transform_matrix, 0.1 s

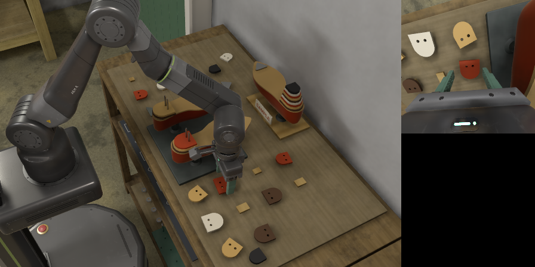R 485 -305 905, 0 0 -100, 13 99 0, 67. Base. Camera 106 -909 1919, 29 59 -76, 90 -44 0
matrix: -0.992 0.128 0.002 0.485 0.128 0.992 0.004 -0.305 -0.002 0.004 -1.000 0.905; gripper: 0.067
base: 0.000 0.000 0.000

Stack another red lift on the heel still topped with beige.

matrix: -0.992 0.128 0.002 0.484 0.128 0.992 0.004 -0.304 -0.002 0.004 -1.000 0.902
base: 0.000 0.000 0.001
